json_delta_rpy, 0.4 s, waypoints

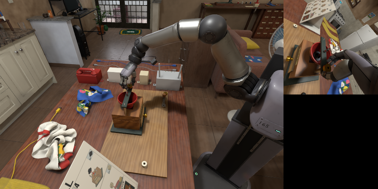R 339 -561 1061, 0 0 -100, 100 -6 0, 29, tips 13 18 104, 20 60 106, 5 60 105, -8 34 55. Base. Camera 713 -104 1501, -54 -54 -65, -70 72 -1

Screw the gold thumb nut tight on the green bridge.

{"arm": {"position": {"x": -2.2, "y": -0.4, "z": -0.3}, "rotation": {"roll": -0.1, "pitch": -0.3, "yaw": 53.3}, "thumb": {"thumb_x": -0.2, "thumb_y": -0.2, "thumb_z": 0.0}, "index": {"index_x": 0.4, "index_y": 0.3, "index_z": 0.0}, "middle": {"middle_x": -0.4, "middle_y": 0.0, "middle_z": 0.0}, "ring": {"ring_x": 0.0, "ring_y": 0.1, "ring_z": -0.1}}}
